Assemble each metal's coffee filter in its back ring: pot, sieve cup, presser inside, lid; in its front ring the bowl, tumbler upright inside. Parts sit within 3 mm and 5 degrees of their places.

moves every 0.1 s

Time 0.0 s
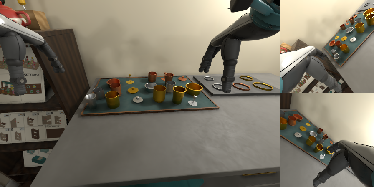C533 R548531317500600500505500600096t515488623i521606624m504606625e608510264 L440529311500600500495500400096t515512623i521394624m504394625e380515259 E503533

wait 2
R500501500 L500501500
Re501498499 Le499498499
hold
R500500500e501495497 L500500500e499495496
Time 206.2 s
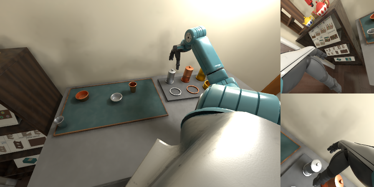C545 R556591415500600500485500599096t515488623i521606624m504606625e584575332 L376579252500600500579500438096t515512623i521394624m504394625e395565172 E448545

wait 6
R495495499t500506501i500496501m500498500
R489492497500499500500t500506502i500494502m500495500
R477494494500497500500m500495500
R467500491500496500500t500503501m501500500
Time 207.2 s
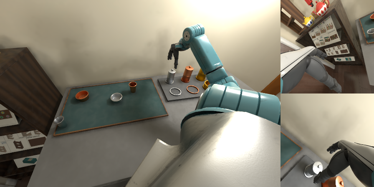C545 R551588414501600500483500599093t515493624i521601625m504602625e584574333 L376579252500600500579500438096t515512623i521394624m504394625e395565172 E448545

R457505488500495500500t500506501i500496500m500501500
R451508487500494501500t500501500i500499500m500498500
R447509486500493501500t500502500i500499500
R447509486500492501500t500497499i500502499m500497500
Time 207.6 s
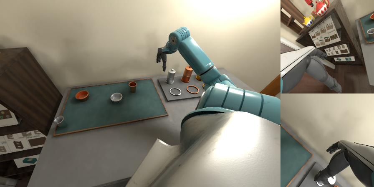C545 R531591409501600500475500597088t516496625i521598626m504601625e580574336 L376579252500600500579500438096t515512623i521394624m504394625e395565172 E448545

R447509486500492500500
R447509486499492500500i500501500
R447509486499492501500
R446508486500491501500
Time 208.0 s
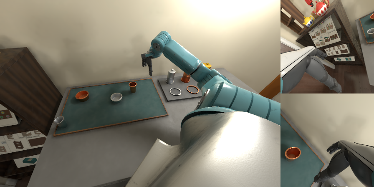C545 R512594403501600500466501594090t516494624i521600625m504600625e574572341 L376579252500600500579500438096t515512623i521394624m504394625e395565172 E448545

R446509486500491501500
R447509486500491501500
R447509486500491501500
R447508486500491501500
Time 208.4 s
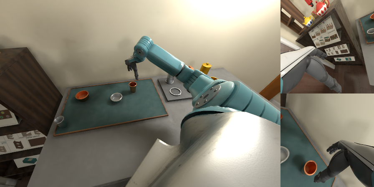C545 R487599397501600500453501588090t516494624i521599626m504600625e560576345 L376579252500600500579500438096t515512623i521394624m504394625e395565172 E448545

R446509486500491501500
R447509486500491501500
R447509485500491501500
R447508485501491501500
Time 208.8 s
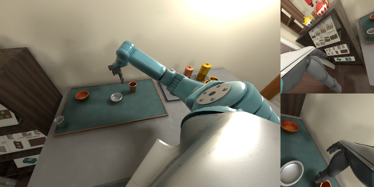C545 R465602391500600499442501581090t516494624i521599626m504600625e543580346 L376579252500600500579500438096t515512623i521394624m504394625e395565172 E448545

R447509486501492501500
R447509486500492500500
R447509486500492500500
R447508485500492501500
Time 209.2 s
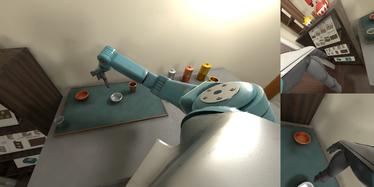C545 R443606385501600499432501574090t516494624i521599626m504600625e524581344 L376579252500600500579500438096t515512623i521394624m504394625e395565172 E448545

R447509486501492501500
R448509486501493501500
R450509486500494500500
R453509487500494500500
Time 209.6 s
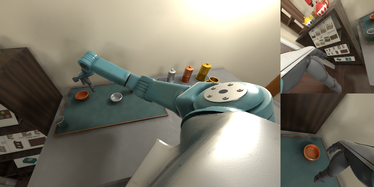C545 R421610379501600500425501566090t516494624i521599626m504600625e506577338 L376579252500600500579500438096t515512623i521394624m504394625e395565172 E448545

R462512490500495501500
R473515493501497501500
R486516497501498501500
R495513499500499501500
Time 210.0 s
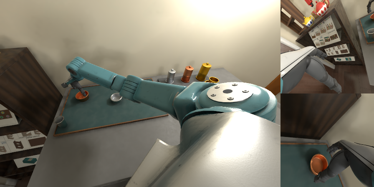C545 R409615375500600500421500562090t516494624i521599626m504600625e495573333 L376579252500600500579500438096t515512623i521394624m504394625e395565172 E448545

R500509501
hold
hold
hold
hold
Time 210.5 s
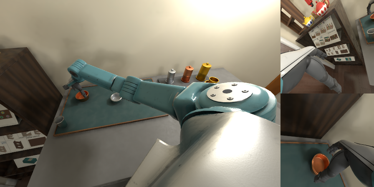C545 R409617376500600500421500562090t516494624i521599626m504600625e495574333 L376579252500600500579500438096t515512623i521394624m504394625e395565172 E448545

R500506500t500506500i500496500m500495500
R500513499
R500517499t499506500i500496500m500495500
R501517500t499505500i500497500m500495500
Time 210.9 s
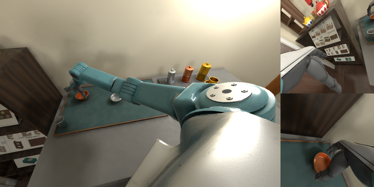C545 R409621375500600500421500562081t516499624i521595626m504596625e495575332 L376579252500600500579500438096t515512623i521394624m504394625e395565172 E448545

R501515500t500506500i500496500m500495500
R500511500t500506500m500495500
Rt500505500i500497500m500495500
Rt500501500i500497500m500495500
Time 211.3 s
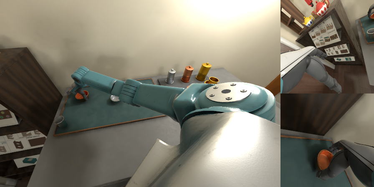C545 R409626375500600500421500562069t515506624i521591626m504589625e494576331 L376579252500600500579500438096t515512623i521394624m504394625e395565172 E448545

Rt500499500i500497500m500495500
Ri500496500m499500500
Rm500501500
Ri500496500
Rt500505500i500499500m500498500
Rt500512500i500496500m500496500
Rt501518500i500492500m500494500
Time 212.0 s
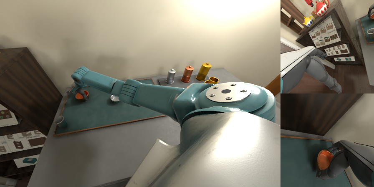C545 R409626375500600500421500562066t515506624i521587626m504587625e495576331 L376579252500600500579500438096t515512623i521394624m504394625e395565172 E448545

Ri500491500
R500497500t501516499i500489500m500492499
R500494500
R500488500t500515499
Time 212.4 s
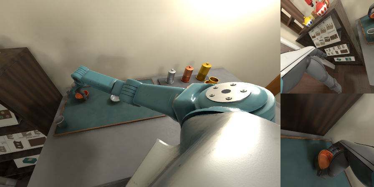C545 R409625375500600500421500562063t516508624i521587626m504587625e495576331 L376579252500600500579500438096t515512623i521394624m504394625e395565172 E448545

R500484500
R500483500
R500485500
R500491500
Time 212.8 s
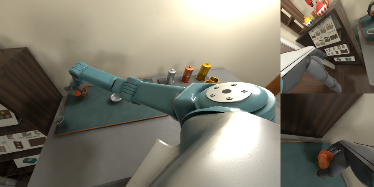C545 R409620375500600500421500562063t515508624i521587626m504587625e495575332 L376579252500600500579500438096t515512623i521394624m504394625e395565172 E448545

hold
hold
R501492500500501499500
R504484500501502499500
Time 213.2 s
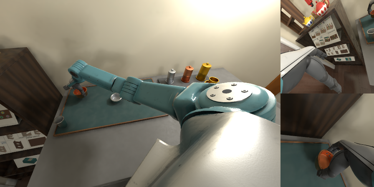C545 R409617375500600500422500562063t515508624i521587626m504587625e495574333 L376579252500600500579500438096t515512623i521394624m504394625e396565172 E448545

R513477501501503500500
R525476502500504500500
R539480504499506500500
R549487505500507500500e544515517
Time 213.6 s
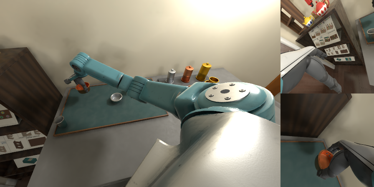C545 R419608376500600501426500567063t515508624i521587626m504587625e504577337 L376579252500600500579500438096t515512623i521394624m504394625e396565172 E448545

R555494505500508500500
R557497505500508499500
R557498505499508499500
R557499505499509499500
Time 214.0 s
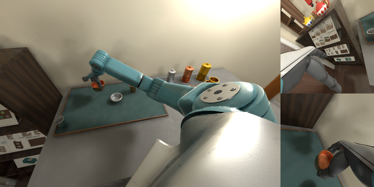C545 R439603369500600501434499575063t515508624i521587626m504587625e522580332 L373576244500600500578500438096t515512623i521394624m504394625e392562164 E448545

R558499505499509499500
R558499505500509499500
R557498505500510499500
R557499505500510499500
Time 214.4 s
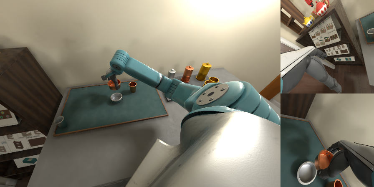C545 R460603371500600501443499582063t515508624i521587626m504587625e542582333 L373576244500600500578500438096t515512623i521394624m504394625e392562164 E448545

R557499505500510500500
R557499505499510500500
R557498505499510499500
R557498505500510499500
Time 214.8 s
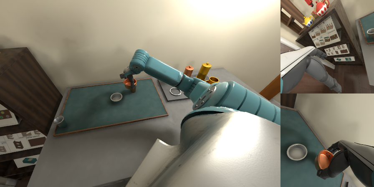C545 R486602373501600501457499590063t515508624i521587626m504587625e563578330 L373576244500600500578500438096t515512623i521394624m504394625e392562164 E448545

R557498505500510499500
R556498505500511499500
R556498505500511499500
R557499506500510499500
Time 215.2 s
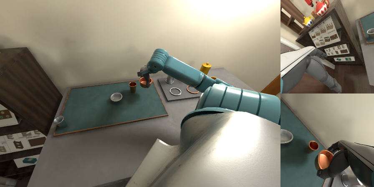C545 R509601375501600501471499596063t515508624i521587626m504587625e580575321 L373576244500600500578500438096t515512623i521394624m504394625e392562164 E448545

R558499506500510499500
R558499505500510499500
R558499505500510499500
R558499505500510499500
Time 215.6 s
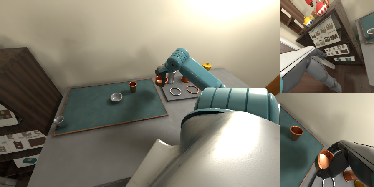C545 R533601377501600501484499599063t515508624i521587626m504587625e588580308 L373576244500600500578500438096t515512623i521394624m504394625e392562164 E448545

R557499505500510499500
R557499505500510499500
R557499505500510499500e511500478
R557499505500509499500
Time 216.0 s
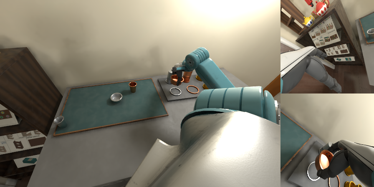C545 R559603389502600501497499600062t515508624i521586626m504586625e595585308 L376579252500600500579500438096t515512623i521394624m504394625e396565172 E448545

R556501505501508499500
R555506505501508499500
R550515504500508499500
R542523503500507500500
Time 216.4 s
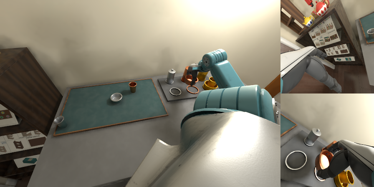C545 R581606391502600501508499600062t515508624i521586626m504586625e597585301 L376579252500600500579500438096t515512623i521394624m504394625e395565172 E448545

R528528502500505500500
R515528502501504499500
R505523501
R501516500
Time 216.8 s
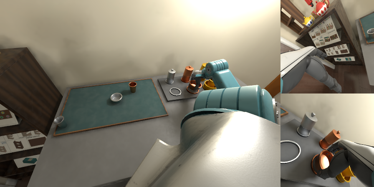C545 R589618392503600501514498599062t515508624i521586626m504586625e596588298 L376579252500600500579500438096t515512623i521394624m504394625e395565172 E448545

R499508500
R500503500i498490499m502492499
R500500500
hold
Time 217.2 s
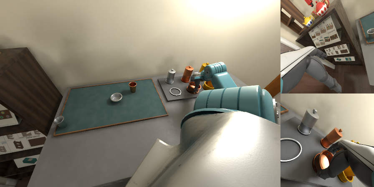C545 R589620392503600502514498599062t515508624i521585625m504586625e595589297 L376579252500600500579500438096t515512623i521394624m504394625e395565172 E448545

hold
R500500501500500499500
R501501502500500497500
R501502503500500496500
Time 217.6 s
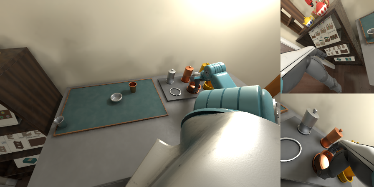C545 R589620392505600502514498599062t515508624i520585625m505586625e595589297 L376579252500600500579500438096t515512623i521394624m504394625e395565172 E448545

R500503503500500496500
R500503502501500497500
R500504501501500498500
R500505500
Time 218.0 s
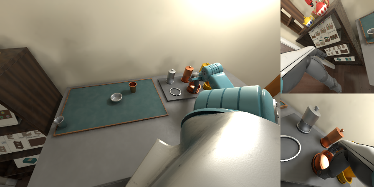C545 R590622393509600503514496599062t515508624i520585625m505586625e595589298 L376579252500600500579500438096t515512623i521394624m504394625e395565172 E448545

R500505500
R500504500
R500504500500500499500
R500504500
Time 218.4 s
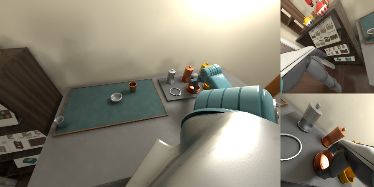C545 R590624393510599502514496599062t515508624i520585625m505586625e595590298 L376579252500600500579500438096t515512623i521394624m504394625e395565172 E448545

hold
hold
hold
R500500500500498500500t500508500i500496500m500496500
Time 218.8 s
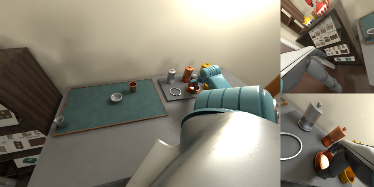C545 R590624393510599502514496599062t515508624i520585625m505586625e594590298 L376579252500600500579500438096t515512623i521394624m504394625e395565172 E448545

R500500500500497500500t500499500i500499500m500499500
Ri500501500m500501500
R500500500500499500500t500499500i500502500m500502500
Rt500499500i500502500m500503500
Rt500498500i500503500m500503500
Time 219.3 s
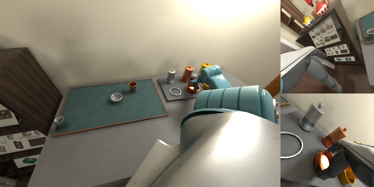C545 R590624393510599503511496599067t515506624i521587625m505588626e595590297 L376579252500600500579500438096t515512623i521394624m504394625e395565172 E448545

Rt500491500i500508500m500508500
Rt500487500i500512500m500512500
R500499500t500488500i500510501m500512500
R500498500
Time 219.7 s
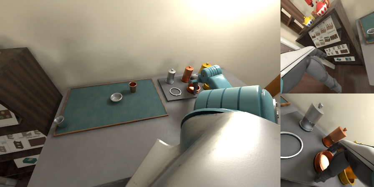C545 R590624393510599503511496599091t515493624i521599625m504600626e595590297 L376579252500600500579500438096t515512623i521394624m504394625e395565172 E448545

R500491500i500503500
R499484499
R490477498500498501500
R479475497499496501500
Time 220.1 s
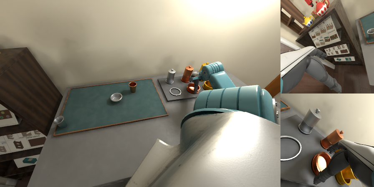C545 R588618393510599503510496599096t515491624i521602625m504603626e596588298 L376579252500600500579500438096t515512623i521394624m504394625e395565172 E448545

R463481494499494501500e502495507
R450490492499492500500
R444495490499491501500
R443496491499490501500
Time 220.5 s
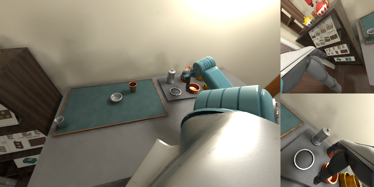C545 R570613390509600503500497600096t515491624i521602625m504603626e595588301 L376579252500600500579500438096t515512623i521394624m504394625e395565172 E448545

R442496491499490502500
R442496491499489502500
R443496490499489502500
R443496490499488501500
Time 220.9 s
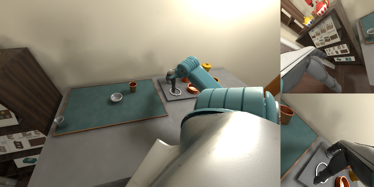C545 R549611386507600503486498599096t515491624i521602625m504603626e592588309 L376579252500600500579500438096t515512623i521394624m504394625e395565172 E448545

R443496490499488502500
R443495491499488502500e487493529
R443495491498488502500
R443496491498488502500
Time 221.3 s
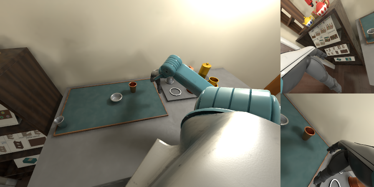C545 R525610382505600503470499595096t515491624i521602625m504603626e586586321 L376579252500600500579500438096t515512623i521394624m504394625e395565172 E448545

R443496491499488502500
R443496490499488502500
R442496490499488502500
R442496491499489502500
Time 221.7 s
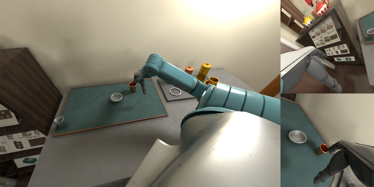C545 R501608378503600501454500589096t515491624i521602625m504603626e574583334 L376579252500600500579500438096t515512623i521394624m504394625e395565172 E448545

R442495491499489502500
R442497491499489503500
R444503491499490503500
R450511492499491502500
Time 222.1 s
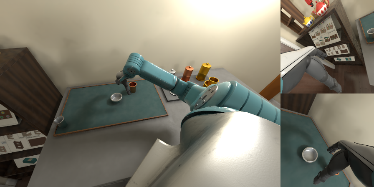C545 R475607374501600500440500580096t515491624i521602625m504603626e555586340 L376579252500600500579500438096t515512623i521394624m504394625e395565172 E448545

R463519494499493501500
R478525496500495501500
R490523498500497501500
R497517499
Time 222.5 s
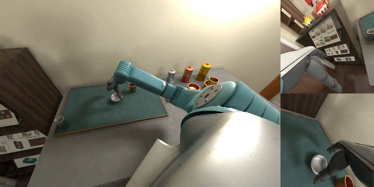C545 R464616372500600499434501575096t515491624i521602625m504603626e548590338 L376579252500600500579500438096t515512623i521394624m504394625e396565172 E448545

R500509500
R500504500
hold
hold
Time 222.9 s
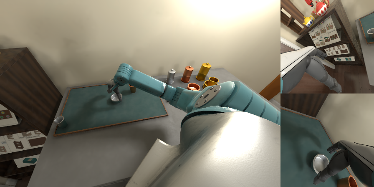C545 R464618372500600499434500575096t515491624i521602625m504603626e548591337 L376579252500600500579500438096t515512623i521394624m504394625e395565172 E448545

R500506501t500503500i500499500m500498499
R500512501t500506500i500497500m500496500
R500515500501499501500i500496500m500495500
R500515500t500505500i500496500m500495500
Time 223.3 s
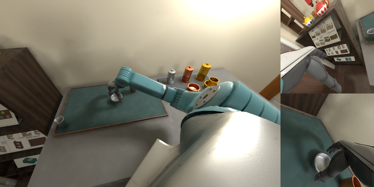C545 R464622372500600500433500575087t515497624i521599626m504599625e549592336 L376579252500600500579500438096t515512623i521394624m504394625e395565172 E448545

R501514500t500505500i500496500m500495500
R500510500t500506500i500496500m500495500
Rt500506500i500496500m500495500
R500502500t500506500i500496500m500495500
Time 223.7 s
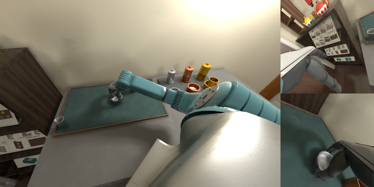C545 R464626372499600500433499574074t515504624i521593626m505592625e549593335 L376579252500600500579500438096t515512623i521394624m504394625e395565172 E448545

Rt500506500i500496500m500495500
Rt500505500i500496500m500495500
Rt499500500i500496500m500495500
Rt500498500i500496500m500495500
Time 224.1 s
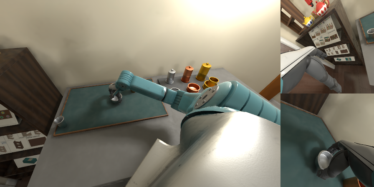C545 R464627372499600500433499574065t515507624i521588626m505586625e550593335 L376579252500600500579500438096t515512623i521394624m504394625e395565172 E448545

Ri500496500m500495500
Ri501496500m500495500
Ri501496500m499495500
Ri500496500m499500500
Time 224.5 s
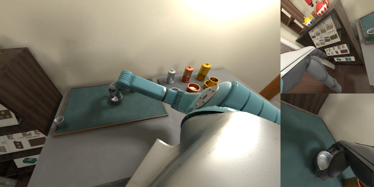C545 R464627372499600500433499574063t515505624i521584626m504582625e550593335 L376579252500600500579500438096t515512623i521394624m504394625e395565172 E448545

Ri500495500
Rt500502500i499500500m500499500
Rt500509500i500497499m500496499
R500499500t500516500i500493499m500494499
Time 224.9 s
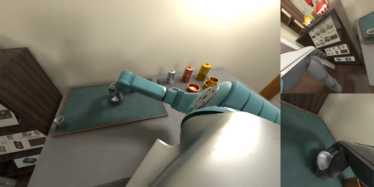C545 R464627372499600500433499574061t515506624i521583625m504581625e550593335 L376579252500600500579500438096t515512623i521394624m504394625e395565172 E448545

R500497500t501518499i500490499m500494499
R500493500
R500488500t501516499i500488499m501492499
R500484500
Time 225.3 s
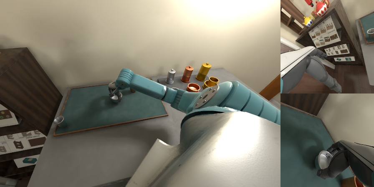C545 R464623372499600500433499574058t515509624i522582625m504581625e549593335 L376579252500600500579500438096t515512623i521394624m504394625e395565172 E448545

R500483500
R500485500
R500492500
R500497500
